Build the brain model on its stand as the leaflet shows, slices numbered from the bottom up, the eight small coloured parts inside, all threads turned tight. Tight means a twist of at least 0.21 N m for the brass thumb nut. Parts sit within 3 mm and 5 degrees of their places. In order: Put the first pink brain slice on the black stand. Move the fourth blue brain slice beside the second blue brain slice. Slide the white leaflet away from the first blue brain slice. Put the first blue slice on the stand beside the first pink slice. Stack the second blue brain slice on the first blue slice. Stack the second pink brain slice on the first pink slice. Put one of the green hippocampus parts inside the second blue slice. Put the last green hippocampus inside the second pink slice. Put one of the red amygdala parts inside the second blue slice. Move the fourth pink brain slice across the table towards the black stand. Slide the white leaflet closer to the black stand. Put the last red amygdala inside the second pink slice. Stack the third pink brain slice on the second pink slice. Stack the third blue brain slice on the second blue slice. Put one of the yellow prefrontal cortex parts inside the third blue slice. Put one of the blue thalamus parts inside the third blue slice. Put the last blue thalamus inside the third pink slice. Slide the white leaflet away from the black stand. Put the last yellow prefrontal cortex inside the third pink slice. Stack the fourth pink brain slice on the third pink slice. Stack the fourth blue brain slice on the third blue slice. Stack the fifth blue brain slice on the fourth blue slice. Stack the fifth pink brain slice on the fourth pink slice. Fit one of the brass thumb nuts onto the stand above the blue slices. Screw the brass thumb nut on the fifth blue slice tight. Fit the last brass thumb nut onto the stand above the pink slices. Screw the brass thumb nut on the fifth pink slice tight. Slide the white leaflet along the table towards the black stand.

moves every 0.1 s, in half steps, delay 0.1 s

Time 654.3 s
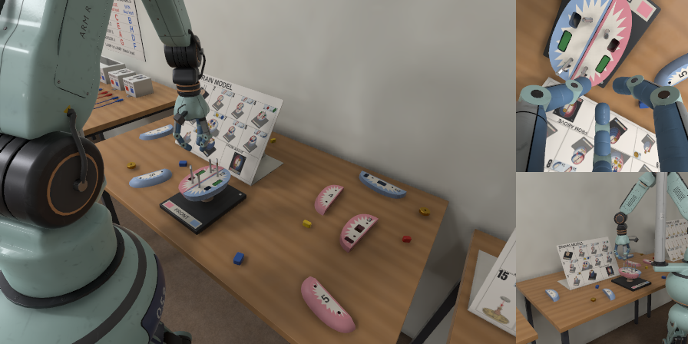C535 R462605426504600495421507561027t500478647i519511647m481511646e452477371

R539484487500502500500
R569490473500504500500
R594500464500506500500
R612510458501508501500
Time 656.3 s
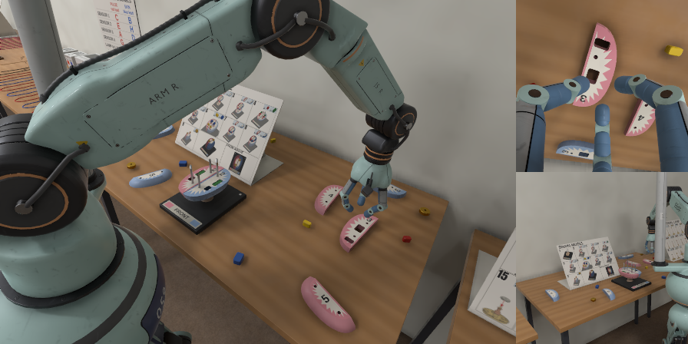C535 R577624383498600499445500583032t500476647i521512647m480512646e512514354

R583538470501506499500
R558536480
R538532488500502497500
R518518495
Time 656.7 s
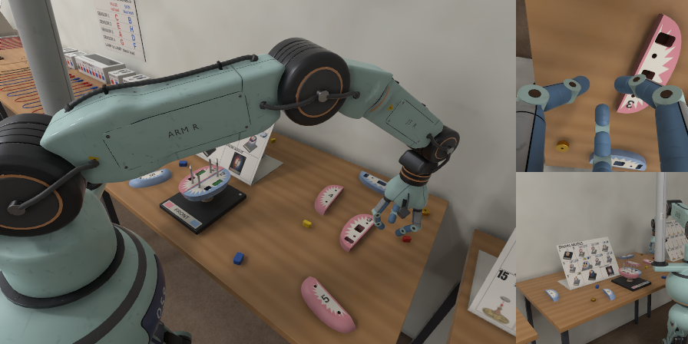C535 R596633376498600500449499586032t500476647i521512647m480512646e522537350

hold
hold
R499502501
B502500500
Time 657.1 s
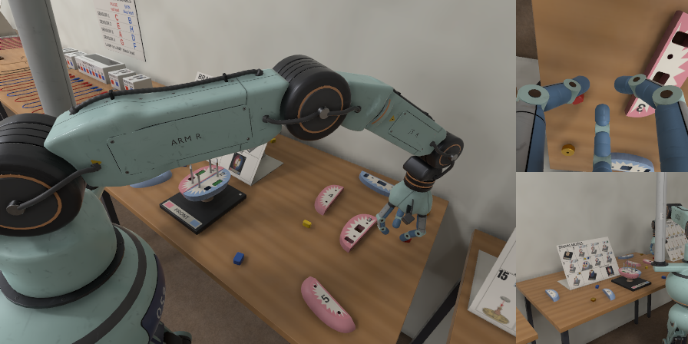C535 R597634376499600500449500586032t500476647i521512647m480512646e522538350

B510502500
B523504500
B532506500
B532506500
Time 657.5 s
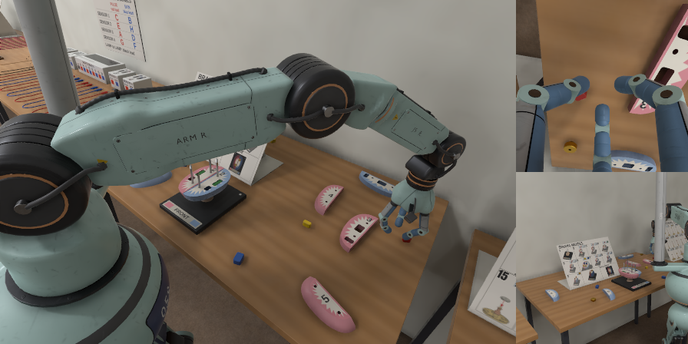C535 R602634378500600500449500586032t500476647i521512647m480512646e530538353

B520504500
hold
hold
hold
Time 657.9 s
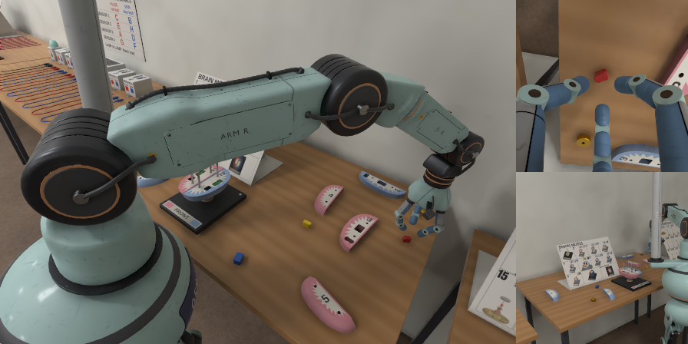C535 R610635381499600500449499586032t500476647i521512647m480512646e535538354

hold
hold
hold
hold
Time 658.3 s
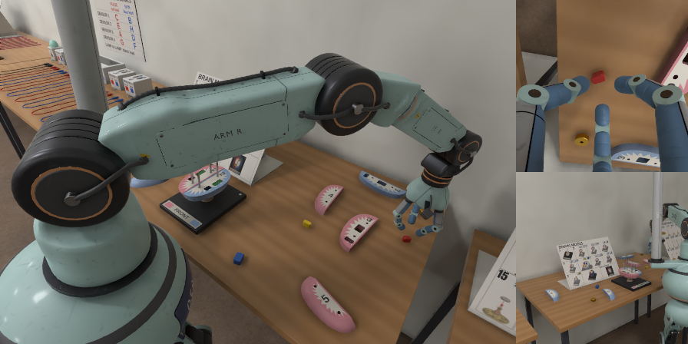C535 R610635380499600500449500586032t500476647i521512647m480512646e535538354

R501512501500508500500
R506526503500514500500
R506538503500514500500
R506542503500512500500
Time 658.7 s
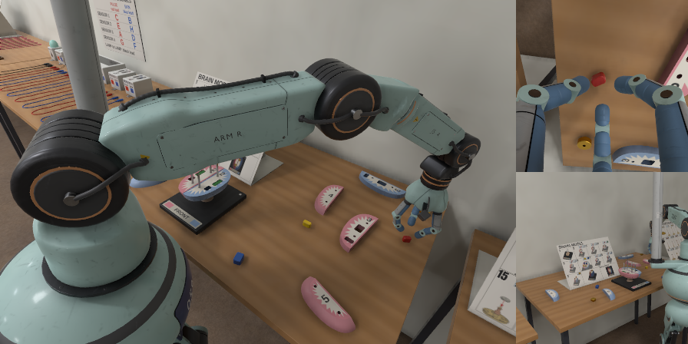C535 R610637381499600500454500589032t500476647i521512647m480512646e535541354

R501538501500508500500
R500528500
R501514501
hold
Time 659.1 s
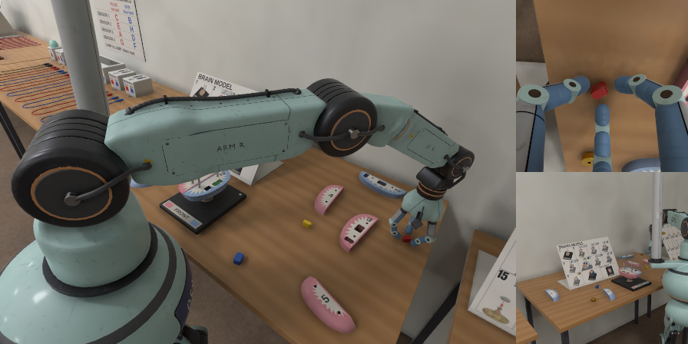C535 R611645381499600500459500591032t500476647i521512647m480512646e536549355

R500500500
hold
Rt500506500i496497500m503498500
hold
